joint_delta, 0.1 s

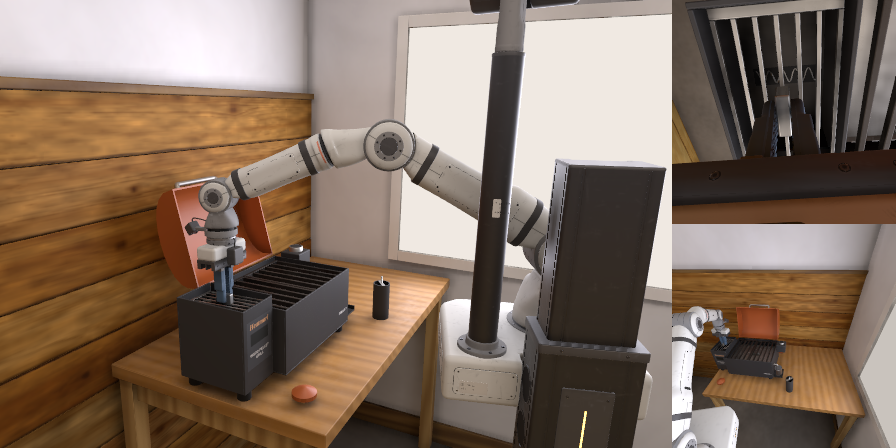R joints -94 54 60 2 67 19, 9 693 217, -2 -3 -100, 96 -27 -1, 12. Torso joints 503. Base. Camera -966 281 631, 96 16 -23, 17 -99 2

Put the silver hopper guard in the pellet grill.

R497495534493454506488 B500500500
